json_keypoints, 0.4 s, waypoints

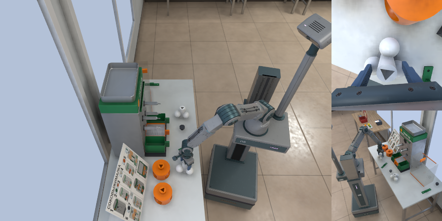R 360 -410 78, 0 0 -100, -69 -72 0, 72. Base. Camera 1153 -323 1547, -63 -17 -76, -26 97 -1
{"arm": {"points": [359.7, -409.5, 197.7, 391.4, -376.8, 77.6, 328.0, -443.1, 77.8]}, "base": [0.0, 0.0, 0.000]}

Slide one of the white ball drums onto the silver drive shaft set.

{"arm": {"points": [359.7, -409.6, 198.1, 377.6, -391.4, 78.0, 341.9, -428.8, 78.2]}}
